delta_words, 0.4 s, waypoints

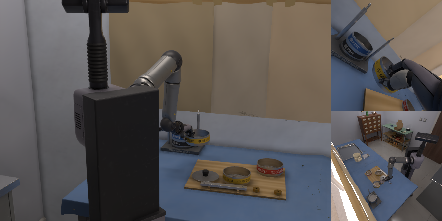R 103 671 1882, 27 91 32, 58 -42 70, 0, tips 14 34 104, 18 47 105, 4 43 104, -11 42 102. Base. Camera 800, 0 27 96, 100 0 0

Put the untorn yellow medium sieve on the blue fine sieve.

R left 63 up 25 away 123 tipnear 1 ccw 7 tipleft 2 open 1t499517493i499490496m500497498r501495498 B500500500
